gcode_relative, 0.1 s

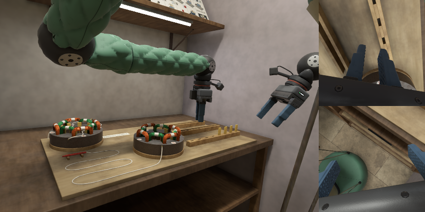R 413 -194 995, 27 47 -84, 86 -51 0, 110. L 628 -78 952, 0 0 -100, -95 31 0, 22. Base. Camera -12 406 1115, 89 -42 -15, -42 -91 6

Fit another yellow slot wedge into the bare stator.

T2 G91 G1 X-0.4 Y-16.5 Z-0.4 A0.1 B-0.2 C4.2 S21.6
